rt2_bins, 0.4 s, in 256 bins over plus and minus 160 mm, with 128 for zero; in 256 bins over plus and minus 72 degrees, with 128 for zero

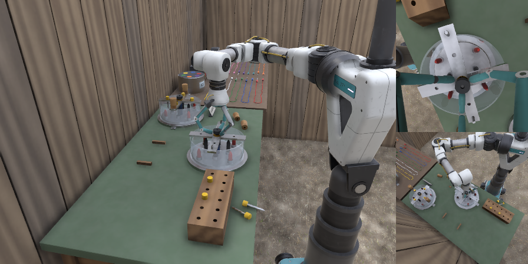R 394 -264 88, 0 1 -100, 50 -87 -1, 37, tips 0 -24 167, 21 13 168, -22 13 168. Base. Camera 489 738 625, -2 -89 -45, -100 3 -2

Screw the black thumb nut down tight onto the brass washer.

0 128 127 128 128 127 208 201 128 128 128 128 128 128 128 128 128 128 128 128
